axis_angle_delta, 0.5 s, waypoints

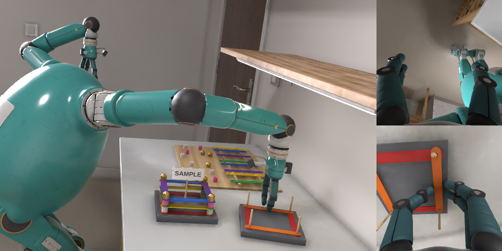R 440 -600 42, 0 0 -100, 64 77 0, 20, tips 0 -19 145, 12 18 146, -12 18 147. L 264 390 236, 0 -1 -100, 0 -100 1, 126, tips 0 75 145, 12 -74 147, -12 -74 147. Base. Camera -433 -1338 537, 58 78 -25, 82 -57 11

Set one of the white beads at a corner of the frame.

right position: 0.3 1.7 5.9; gripper: 2.0; thumb: 0.0 0.0 0.0; index: 0.0 0.0 0.0; middle: 0.0 0.0 0.0
left position: 0.0 0.0 0.0
